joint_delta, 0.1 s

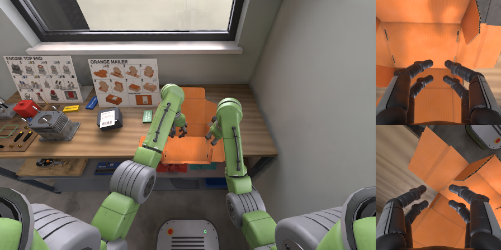R joints -10 -12 53 90 63 -157 -53, 499 -144 970, 26 -3 -97, -60 78 -18, 44, tips 18 -31 147, 18 29 146, -18 30 147, -18 -30 147. L joints -18 -4 84 29 51 -137 -22, 527 56 961, 3 0 -100, 3 100 0, 22, tips 19 19 146, 18 -18 146, -18 -18 146, -18 18 146. Torso joints 723. Base. Head 0 52. Camera 107 -1 1563, 62 0 -79, 0 -100 0

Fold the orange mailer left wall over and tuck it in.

R486484624338515498739492t500505500i500496500m500495500r500505500 L543466536527508484467502t500501500i500498500m500498500r500502500 B500500500
